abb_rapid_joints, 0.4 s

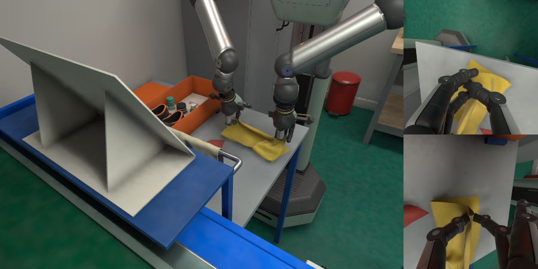R joints 86 9 -125 73 -65 28 -26, 463 -91 62, -41 0 -91, -91 0 41, 1, tips 0 -10 143, 23 89 140, 0 8 145, -23 85 142. L joints 88 19 -122 85 -62 14 -17, 474 119 68, -25 -2 -97, 96 11 -25, 0, tips 0 -4 141, 23 5 144, 0 -17 152, -23 4 144. Torso joints 886. Base. Camera 1274 372 711, -62 -49 -61, -59 80 -5
T_ROB_R: MoveAbsJ [86.4,9.4,-124.9,73.1,-65.0,28.0,-26.1], vmax, fine, tool0;
T_ROB_R: g_MoveTo 0.5;
T_ROB_R: Set_thumb [0.0,-10.0,143.5];
T_ROB_R: Set_index [23.0,88.9,140.1];
T_ROB_R: Set_middle [0.0,8.2,144.8];
T_ROB_R: Set_ring [-23.0,85.2,142.4];
T_ROB_L: MoveAbsJ [88.1,18.7,-121.7,85.3,-62.4,14.0,-16.7], vmax, fine, tool0;
T_ROB_L: g_MoveTo 0.0;
T_ROB_L: Set_thumb [0.0,-4.2,141.2];
T_ROB_L: Set_index [23.0,4.8,144.4];
T_ROB_L: Set_middle [0.0,-17.3,152.1];
T_ROB_L: Set_ring [-23.0,4.1,144.4];
Set_torso [885.9];
Set_base [0.0,0.0,0.0];

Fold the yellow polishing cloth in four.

T_ROB_R: MoveAbsJ [84.1,7.5,-126.3,69.0,-65.5,31.4,-28.4], vmax, fine, tool0;
T_ROB_R: g_MoveTo 0.4;
T_ROB_R: Set_thumb [0.0,-4.3,141.2];
T_ROB_R: Set_index [23.0,88.3,140.4];
T_ROB_R: Set_middle [0.0,0.0,141.4];
T_ROB_R: Set_ring [-23.0,89.2,139.6];
T_ROB_L: MoveAbsJ [85.3,17.6,-122.3,82.1,-62.0,15.1,-17.1], vmax, fine, tool0;
T_ROB_L: Set_thumb [0.0,-8.5,139.2];
T_ROB_L: Set_index [23.0,5.4,143.7];
T_ROB_L: Set_middle [0.0,5.2,143.1];
T_ROB_L: Set_ring [-23.0,4.9,144.4];
Set_base [-0.1,0.0,0.0];
